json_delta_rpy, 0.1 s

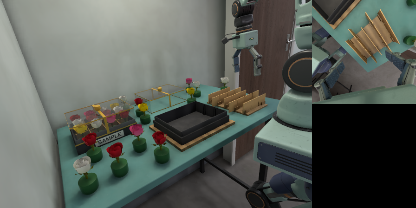R 292 -234 168, -9 -4 -99, 83 -55 -6, 138. Base. Camera -42 590 371, 73 -58 -35, -66 -75 -12

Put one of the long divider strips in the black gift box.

{"arm": {"position": {"x": 15.3, "y": -2.4, "z": -3.6}, "rotation": {"roll": 0.1, "pitch": -0.5, "yaw": 4.0}}}
